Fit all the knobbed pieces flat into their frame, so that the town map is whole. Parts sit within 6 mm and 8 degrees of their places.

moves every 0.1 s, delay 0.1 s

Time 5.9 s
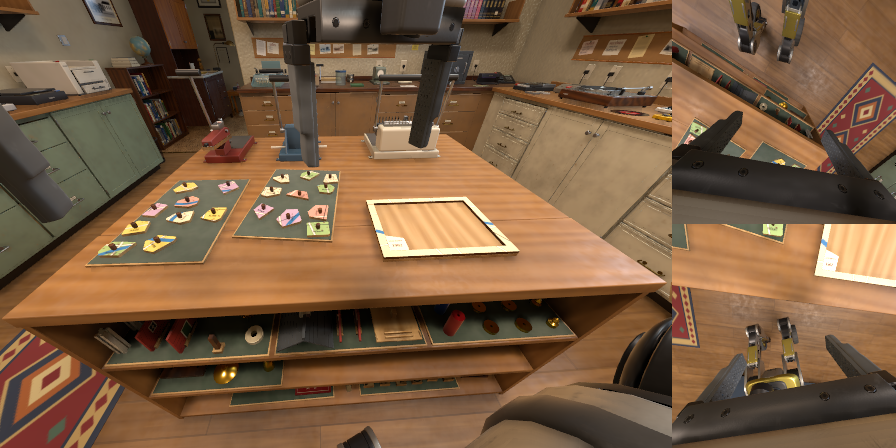C538 R508520305500600500592500540110e578480298 L439521275500600500408500460110e395481220 E476538

hold
B500500498
B501500491
B502500482
B503500474
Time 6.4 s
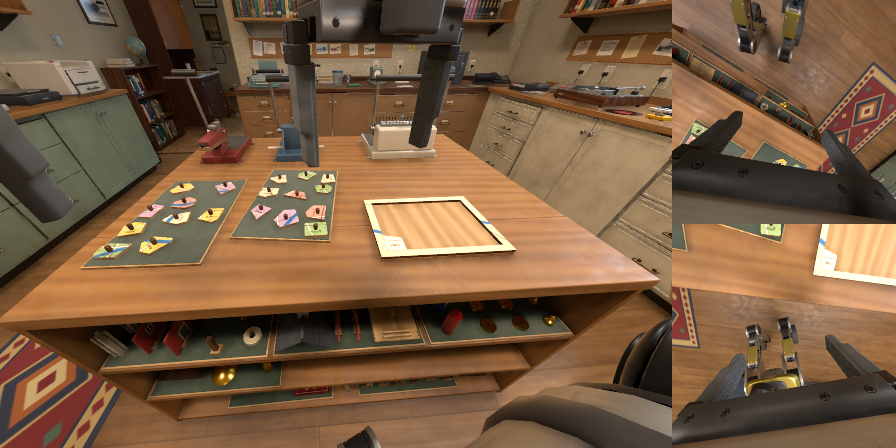C538 R508520305500600500592500540110e578480299 L439521275500600500408500460110e395481219 E476538

B504500466
R501500500 B504500457
L501500501 B505500450
B506499444
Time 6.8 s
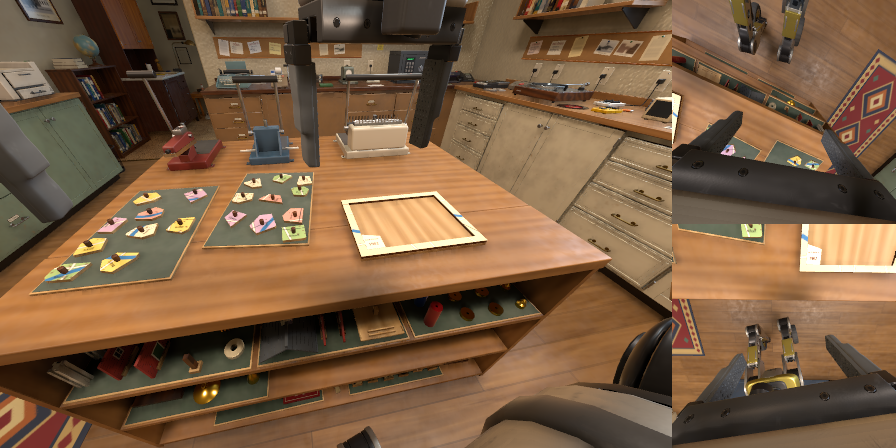C538 R508520305500600500592500540110e577480299 L439522275500600500408500460110e395481218 E476538

B507499438
B507500432
B507500428
B508499425
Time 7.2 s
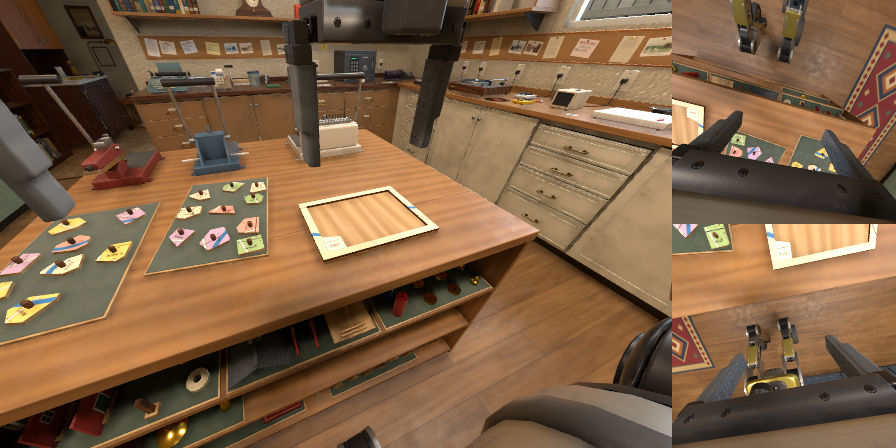C538 R508520305500600500592500540110e576480300 L439521275500600500408500460110e395481217 E476538

B508499422
B508500420
B508500420
L500500500 B508499420
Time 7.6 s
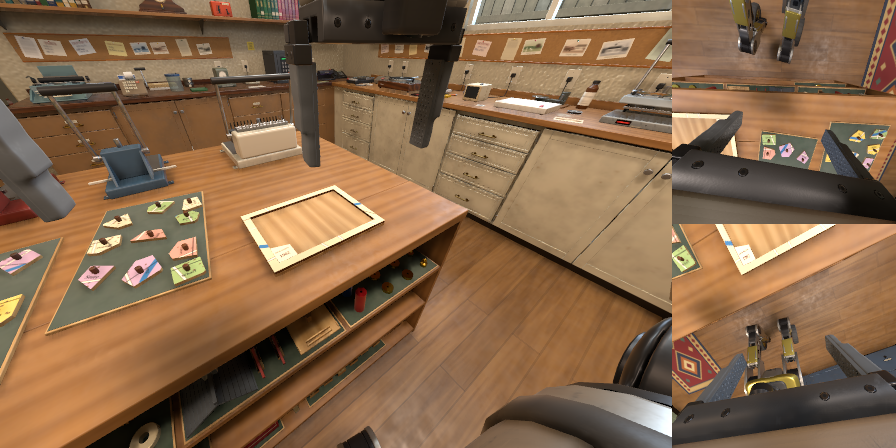C538 R508520305500600500592500540110e576481300 L439521275500600500408500460110e395481217 E476538

B508499421
R501500500 B508499423
B508500427
B508500431
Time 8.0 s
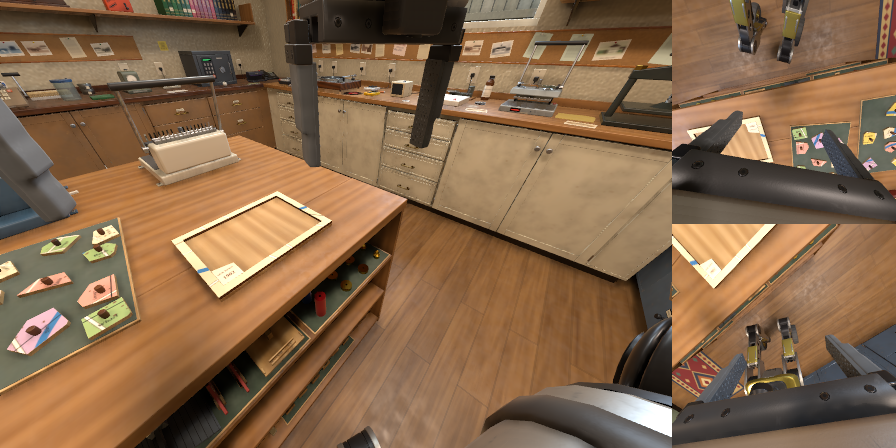C538 R508520305500600500592500540110e576481300 L439522275500600500408500460110e395481217 E476538

B507500436
B506499441
B505499447
B505500454
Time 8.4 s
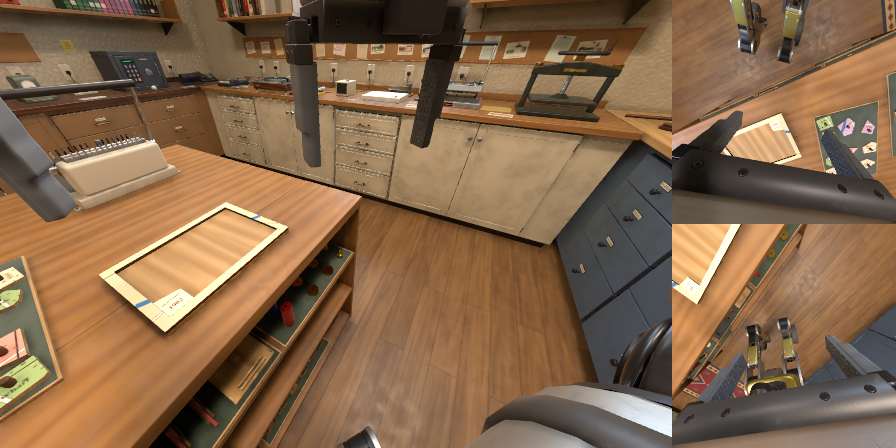C538 R508520305500600500592500540110e577481299 L439522275500600500408500460110e395481218 E476538

R499500500 L499500499 B504500462
B503500470
B502500479
B501500487
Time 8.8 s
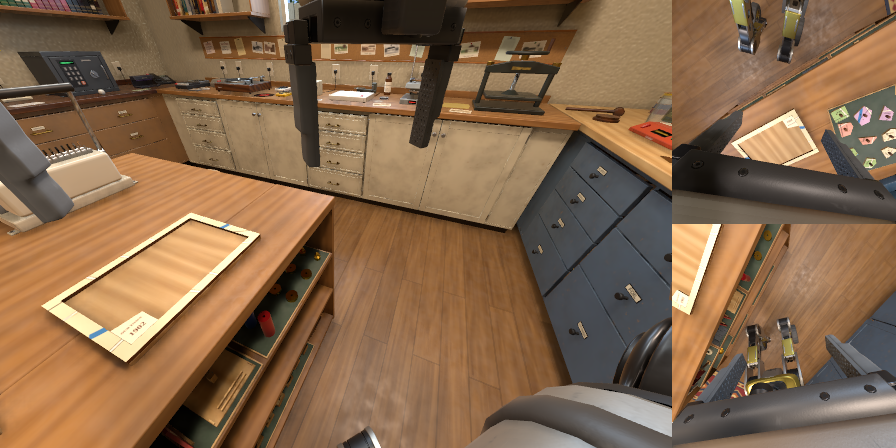C538 R508520305500600500592500540110e578481299 L439521275500600500408500460110e395481219 E476538

R499500500
hold
hold
hold
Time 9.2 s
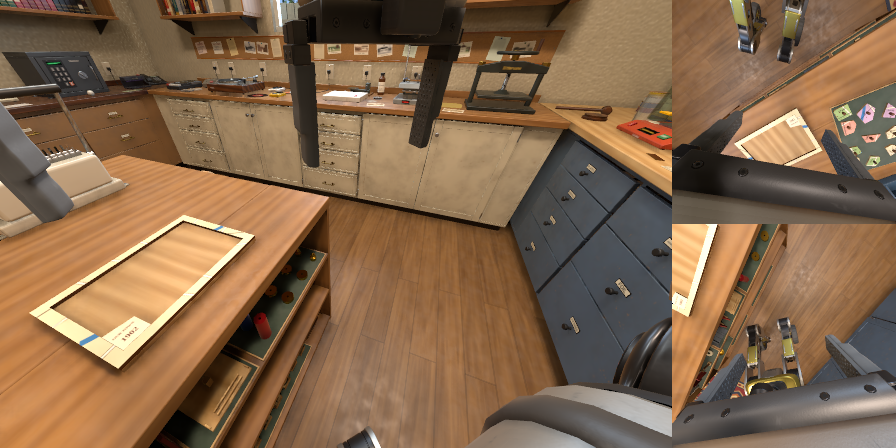C538 R508520305500600500592500540110e578480298 L439521275500600500408500460110e395481220 E476538

hold
E509500
E531502
E563503
E597505
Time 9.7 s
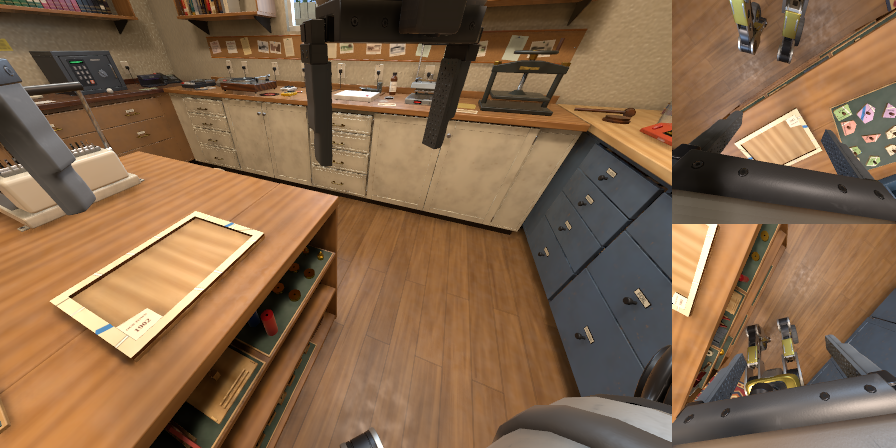C539 R514520304500600500594500533110e583480292 L443521279500600500406500467110e394481228 E480538

E623506
E638507
E641507
E630506
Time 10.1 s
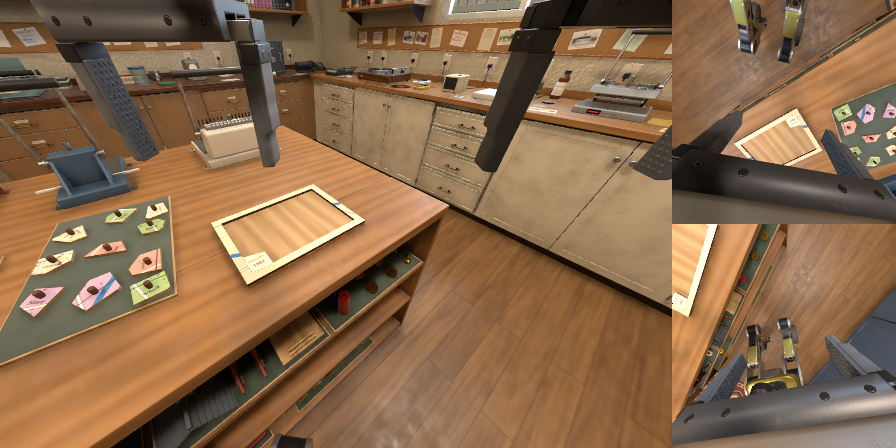C540 R550519287500600500598500481110e604480242 L476521302500600500402500519110e408481281 E511540

E607505
E574503
hold
hold
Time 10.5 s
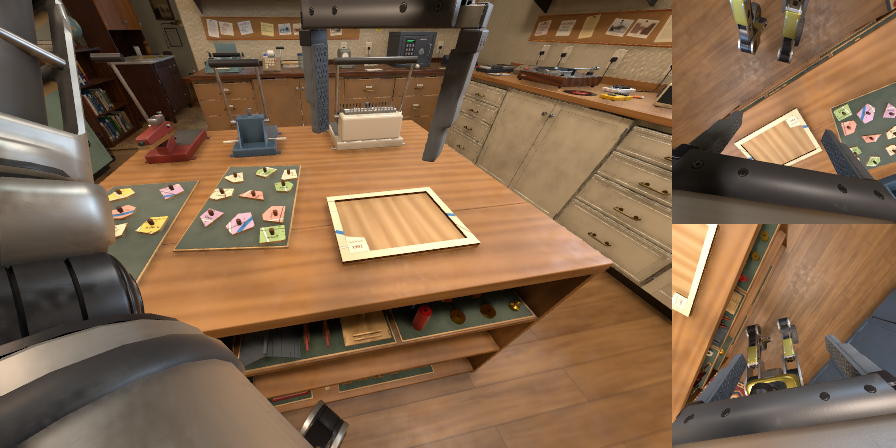C541 R570519260500600500580500441110e599479196 L510520305500600500420500559110e440480316 E536541

hold
hold
hold
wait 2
L499502502500500500460
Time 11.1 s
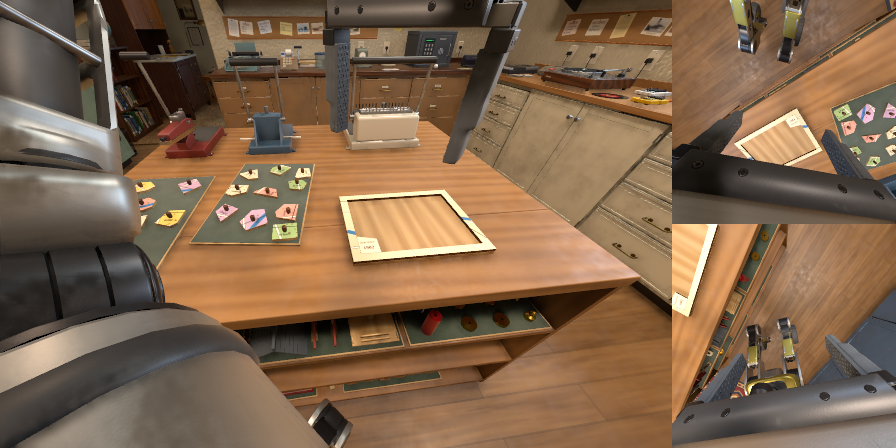C541 R571519257500600500578500438110e598479192 L513520304500600500422500562110e443480318 E538541

L497505504500500500460
L493511509499500500460
L489517515499499501460
L485524522499499501471
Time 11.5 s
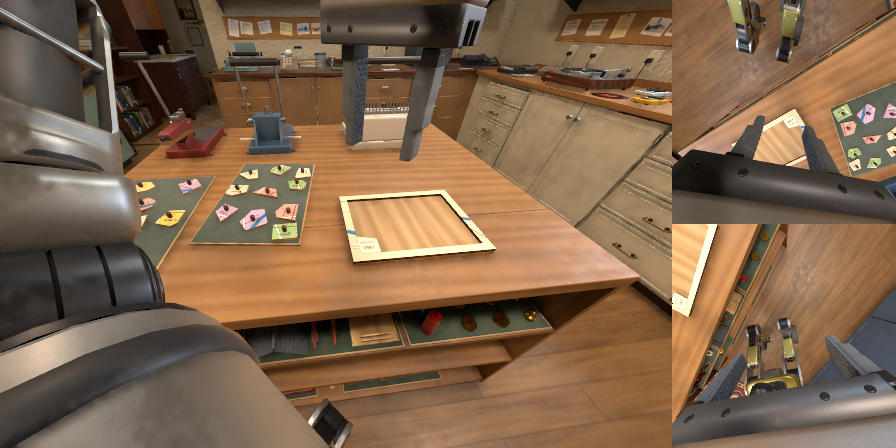C541 R571519257500600500578500438110e598479192 L511524307500600499422500562038e441482319 E538541

L482530527499499501500
L480533530499499501500
L480534530499499501500e479524507
L479534530499499501500
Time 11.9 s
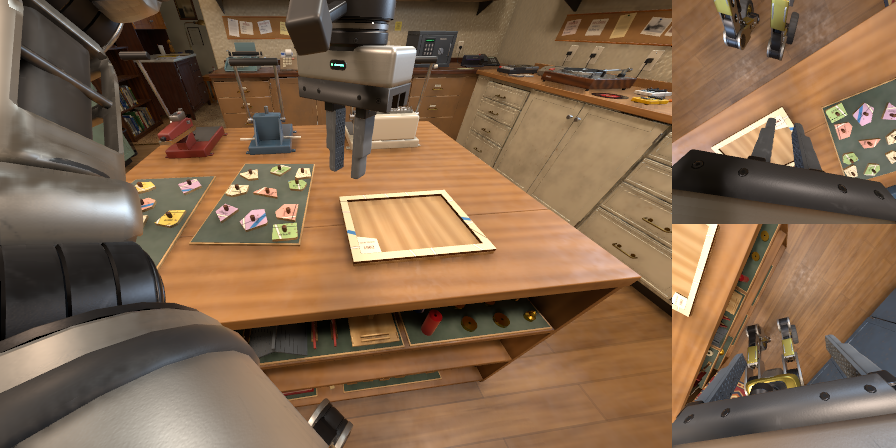C541 R571519257500600500578500438110e598479192 L502537319498600497421500561023e433492324 E538541

L479534530499499501500
L479535531498499502500
L479534531499499502500
L479534530499499501500
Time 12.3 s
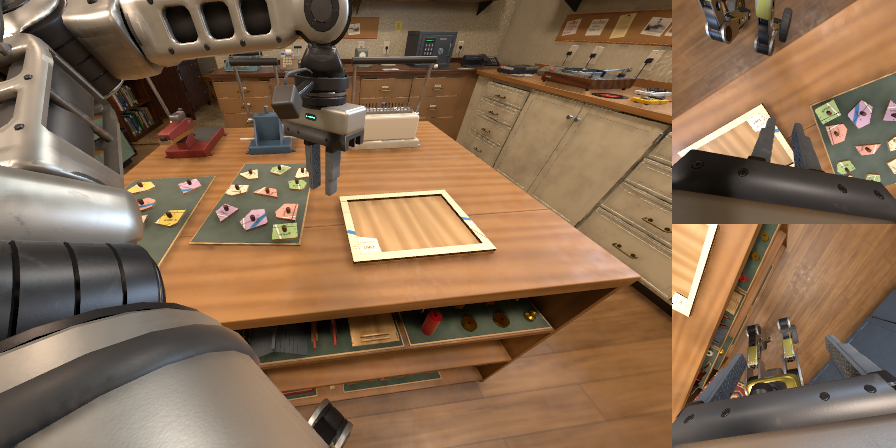C541 R571519257500600500578500438110e598479192 L493553333496600494420500560023e425504327 E538541

L480534530499499501500e487518499
L480534531499498501500
L480534531499498501500
L479534530499499501500
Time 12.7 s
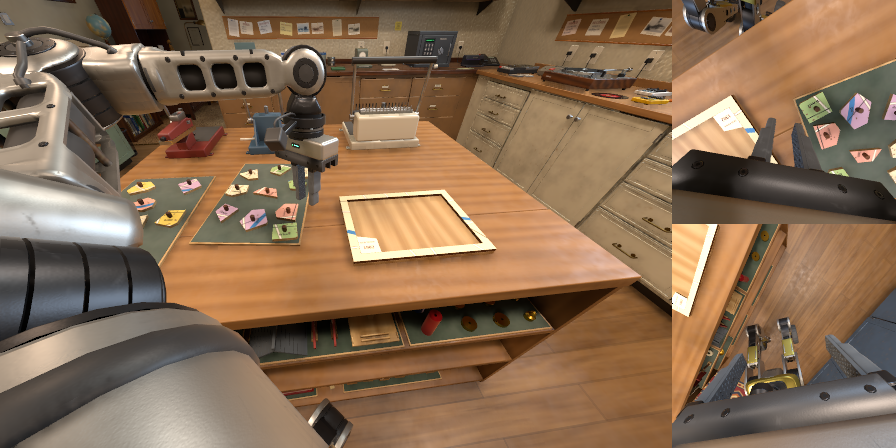C541 R571519257500600500578500438110e598479192 L484568347495600492418500558023e419513327 E538541

L479533530499499501500e496520502
L479526530499499501500e498516502
L479518530499499502500e499509501
L482509527e502504502
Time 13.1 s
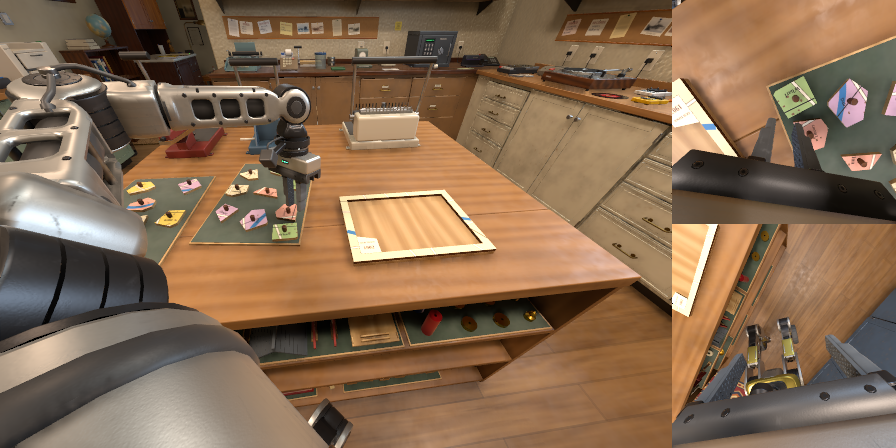C541 R571519257500600500578500438110e598479192 L475581360493599490418500557023e417520327 E538541

L484505523499499501500
L488504518
L492506512
L496506507
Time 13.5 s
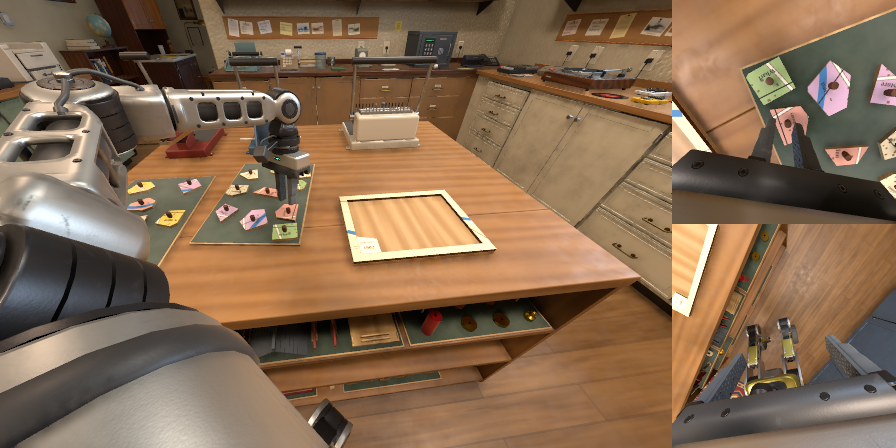C541 R571519257500600500578500438110e598479192 L468584369492599488417500556023e418522328 E538541

L498504504
L499503501
L500502500
hold
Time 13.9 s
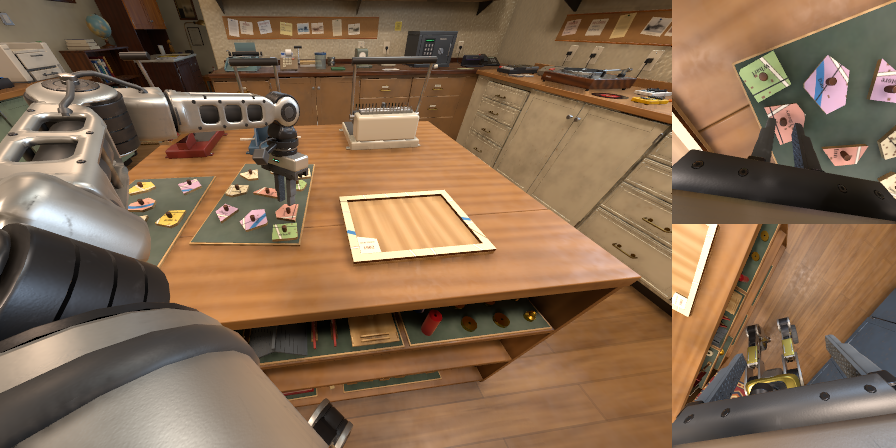C541 R571519257500600500578500438110e598479192 L467586371492599488417500556023e419522328 E538541

hold
L500506500
L500512500500499500500
L499516500
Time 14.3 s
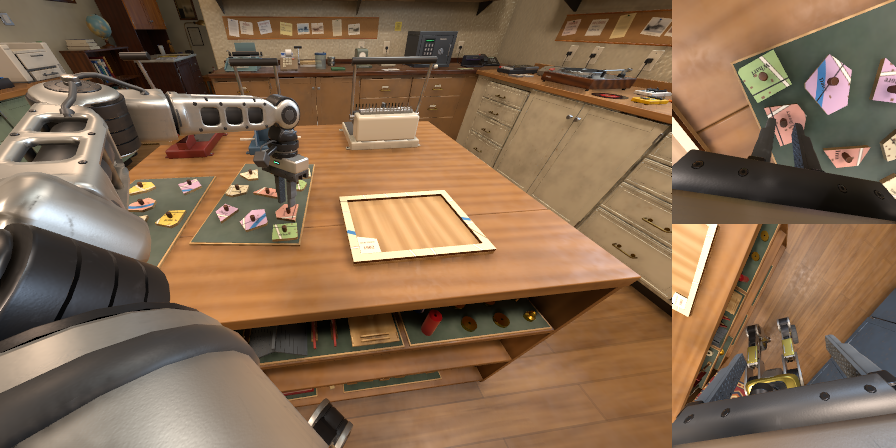C541 R571519257500600500578500438110e598479192 L468588371492599488417500556023e419522329 E538541

L500515501
L500511501
L500507500500500500476
hold
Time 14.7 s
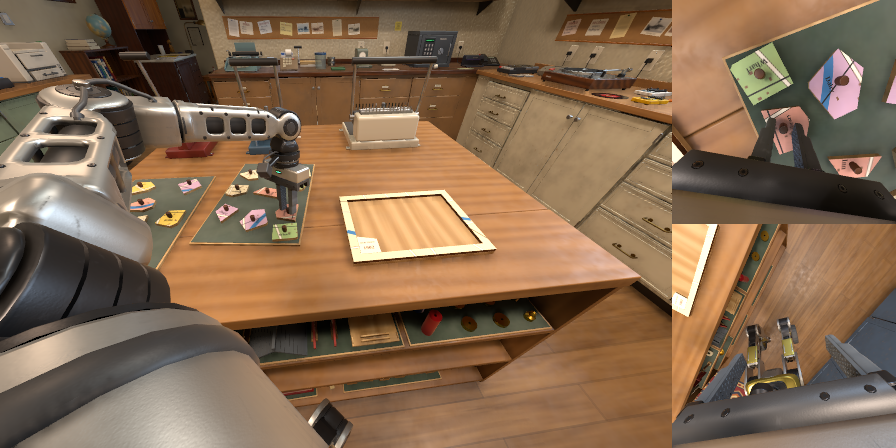C541 R571519257500600500578500438110e598479192 L467593371492599488416500555023e420524329 E538541

L500501500
hold
L500500500
L500496500
L501492500
L502486500500498500500
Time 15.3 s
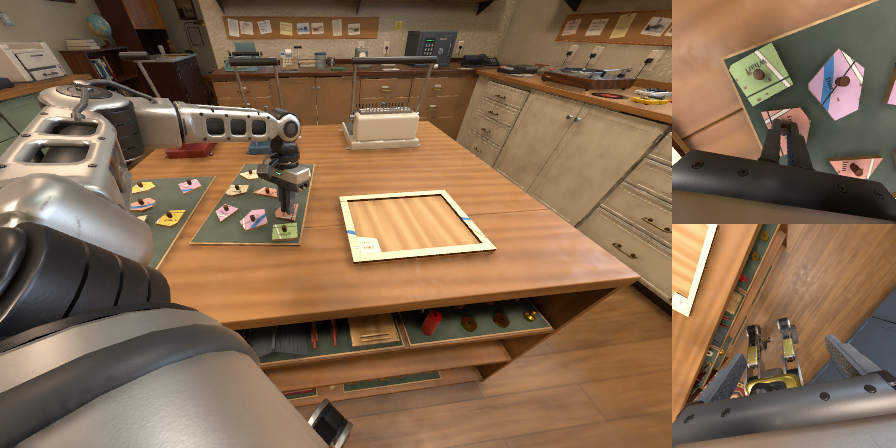C541 R571519257500600500578500438110e598479192 L467593371492599488416500555010e420524329 E538541

L505482501500495501500
L512481502499489501500
L521483504500481500500
L529486505500473500500
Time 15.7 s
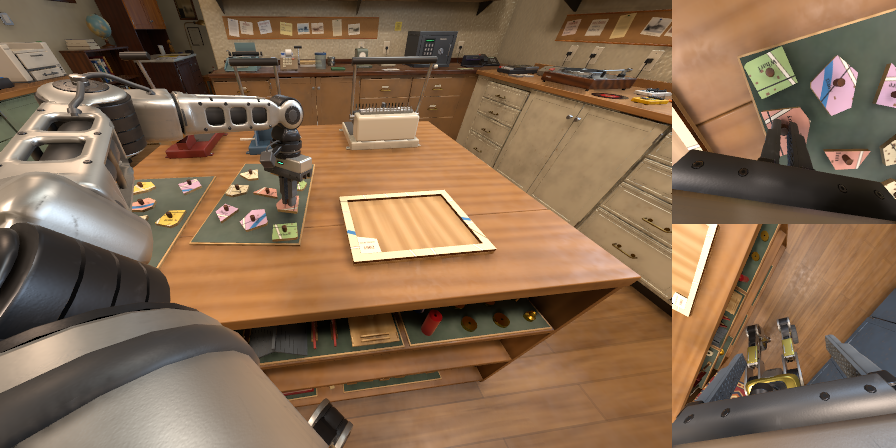C541 R571519257500600500578500438110e598479192 L470586371493599487412500547010e421522330 E538541

L535490506500468500500
L539495507500464499500
L541499507500462499500
L541500508500462500500
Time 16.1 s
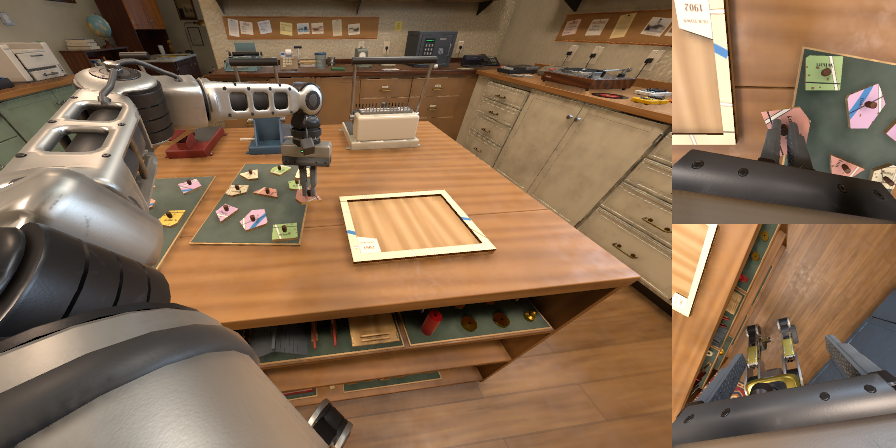C541 R571519257500600500578500438110e598479192 L485582374499599485400500502010e431520334 E538541

L540500508500462500500
L540500508501462500500e529495506
L539500508501463500500e528494504
L536501508500466500500e527497503
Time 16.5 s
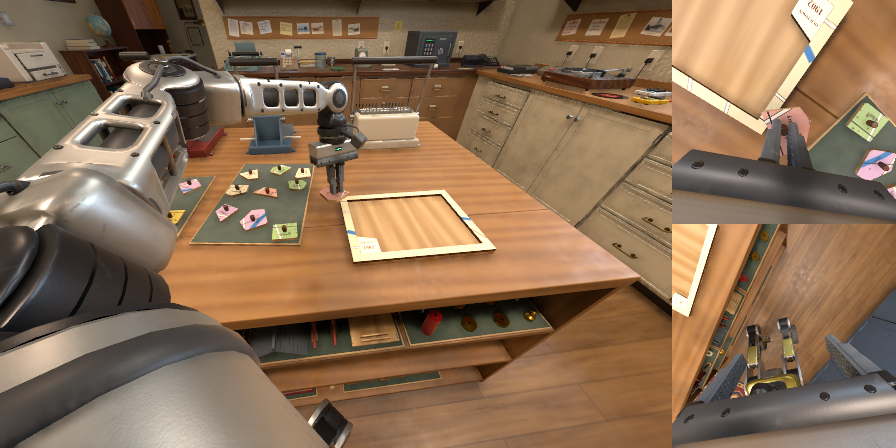C541 R571519257500600500578500438110e598479192 L503582377507599487416499446010e444518338 E538541

L531504507500471499500
L523506505500478500500
L516506503500484500500
L509506502500491500500
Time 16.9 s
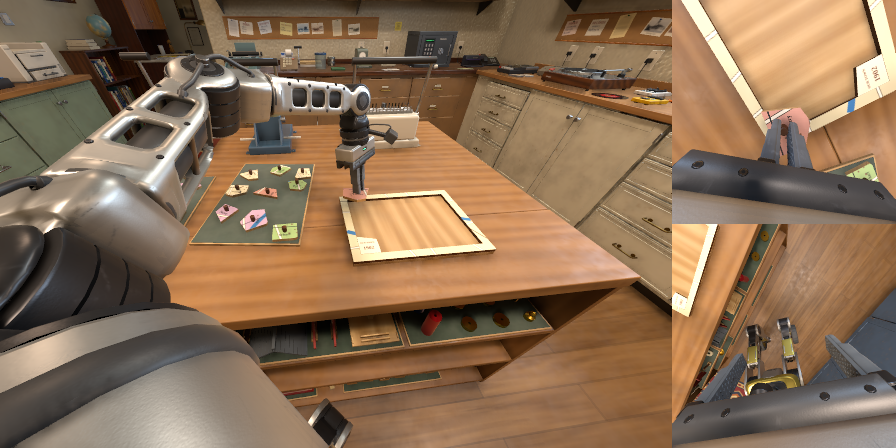C541 R571519257500600500578500438110e598479192 L517583380512599492446499416010e455518339 E538541

L504506501500496500500
L502505500500498500500
L501503500
hold
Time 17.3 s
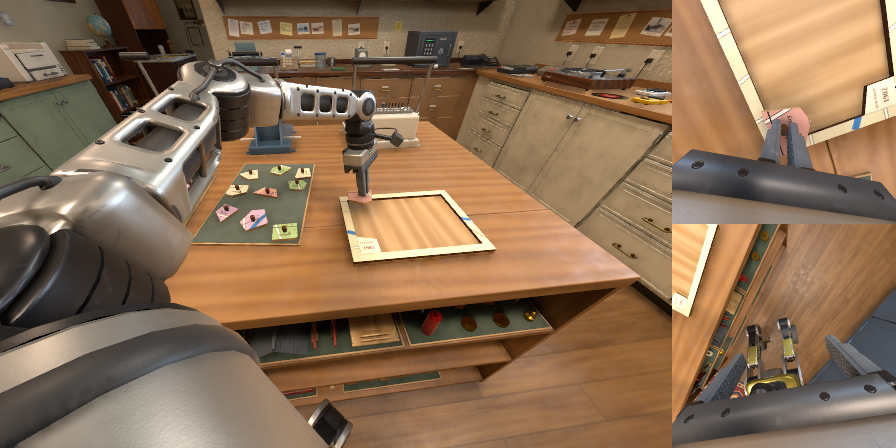C541 R571519257500600500578500438110e598479192 L519586381513599493455499411010e458520339 E538541

hold
hold
L500505501501500500500
L500509501
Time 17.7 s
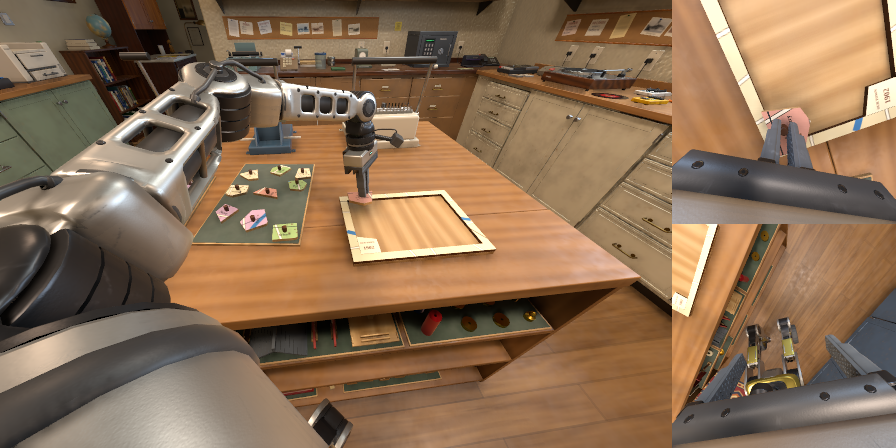C541 R571519257500600500578500438110e598479192 L520586381513599493455500411010e458520339 E538541

L500511500
L500511500
L501509500
L501507500
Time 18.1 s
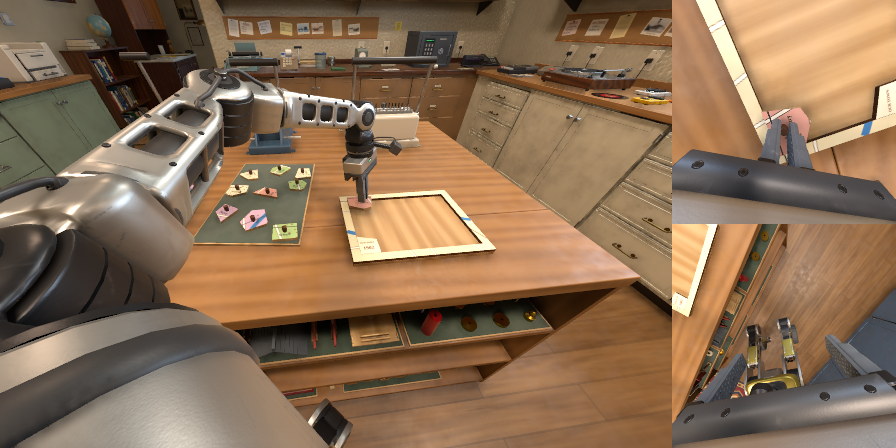C541 R571519257500600500578500438110e598479192 L520591381513599494455500411010e458522339 E538541

L499506500
L498504501
L499503501
hold
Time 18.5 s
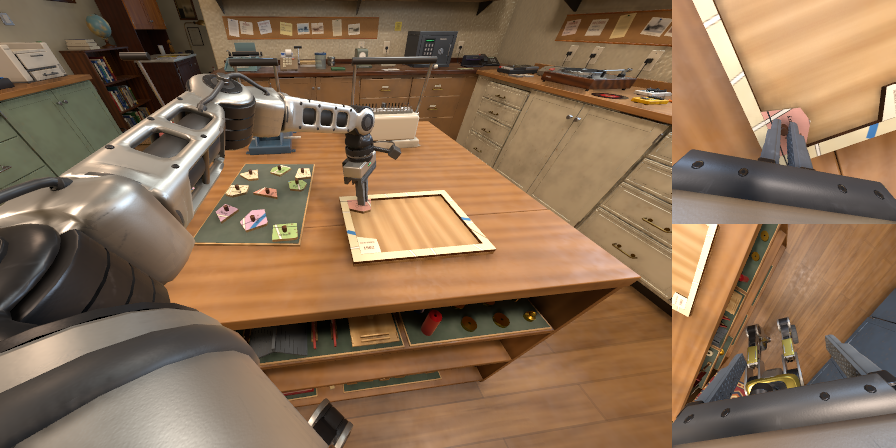C541 R571519257500600500578500438110e598479192 L520593381513599494455500411010e458523340 E538541

hold
L500502501500500500514
hold
hold
hold
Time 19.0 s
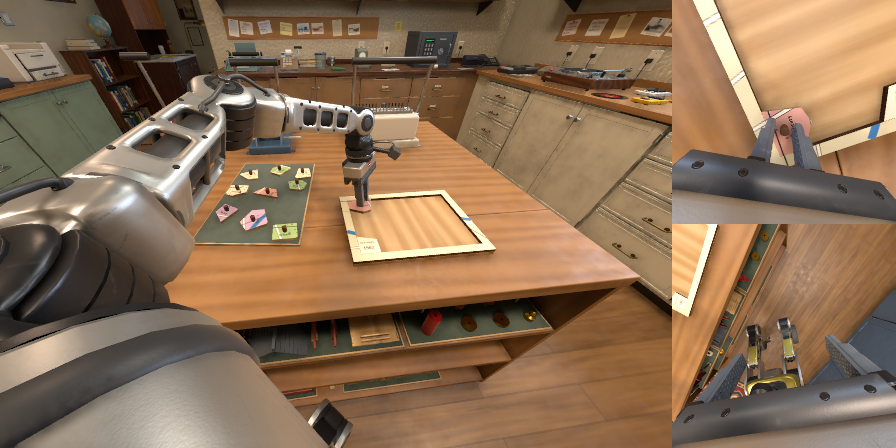C541 R571519257500600500578500438110e598479192 L519594381513599494455500411024e458523340 E538541

hold
L500496500
L499491500
L497485500
L494481501500499499500e493487498
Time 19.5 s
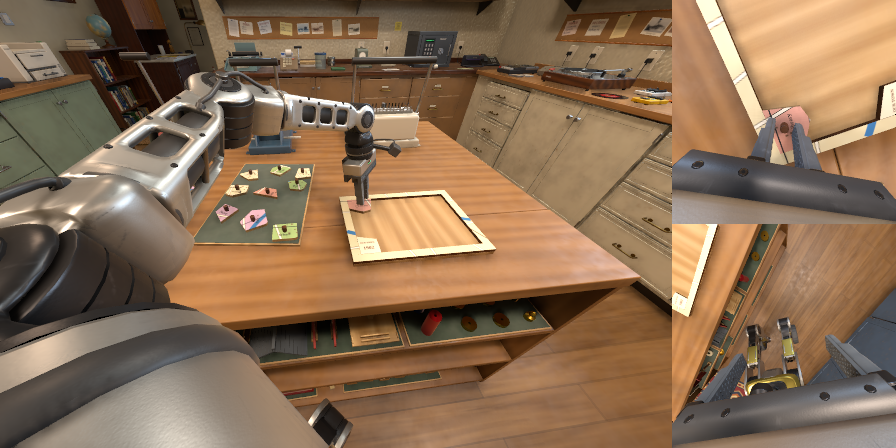C541 R571519257500600500578500438110e598479192 L519591381513599494455500411024e458523340 E538541

L486482503500498499500e486490498
L476486505500498499500e479494498
L466492507499497499500
L459495508499496498500
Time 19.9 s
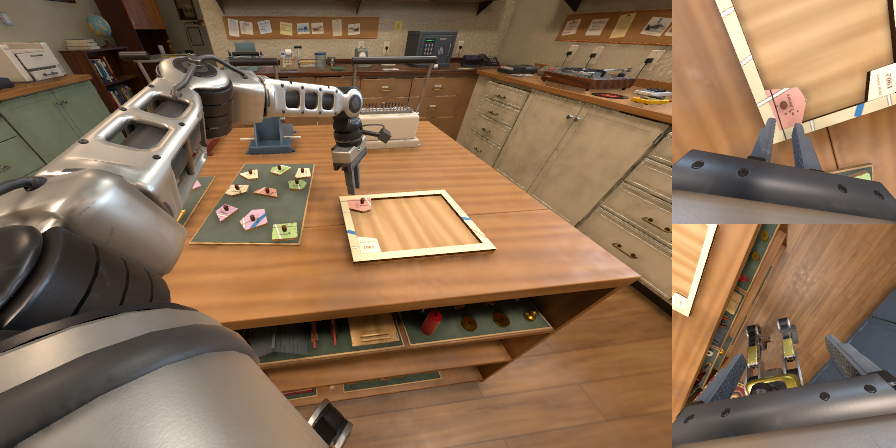C541 R571519257500600500578500438110e598479192 L511584383514599494458501409024e452518339 E538541

L455498509499496498500
L453499509499496498500
L453500509499496498500
L453500510499496498500
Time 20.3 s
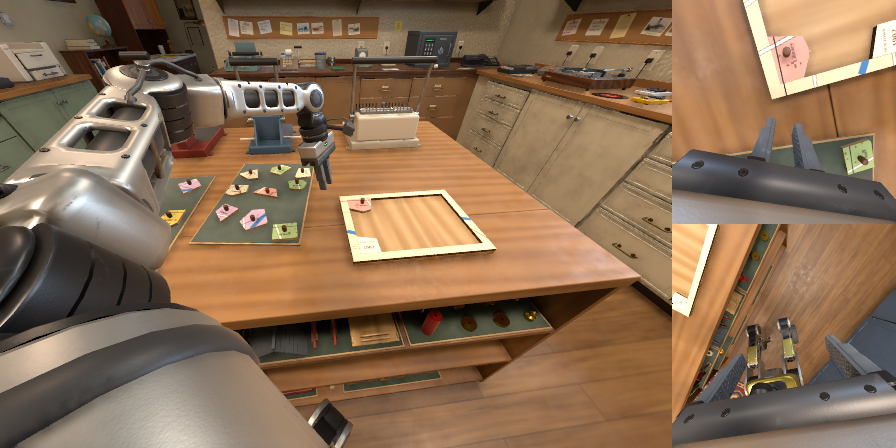C541 R571519257500600500578500438110e598479192 L491583387518598494463501407024e437520336 E538541

L453500510499495498500e476503491
L452500510499495498500e479501491
L452500510499496498500e481504491
L454501509499496498500
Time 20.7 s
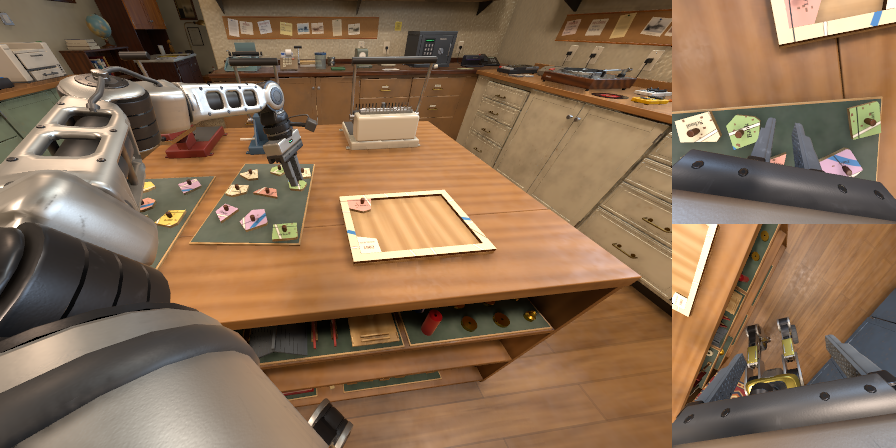C541 R571519257500600500578500438110e598479192 L470583391522597494470501405024e425522332 E538541

L458503508499496499500
L464504507500497499500
L473506506500497499500
L482506504
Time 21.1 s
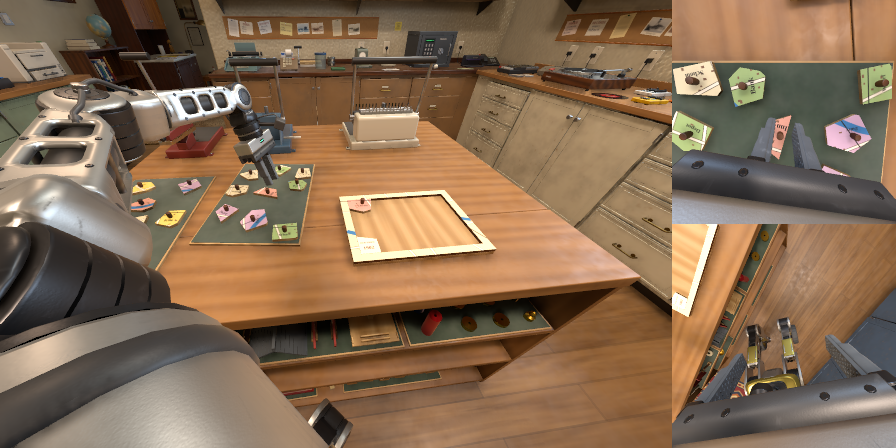C541 R571519257500600500578500438110e598479192 L452584395525597494475500403024e419525329 E538541

L489506503500499500500
L494505501
L498503501
hold
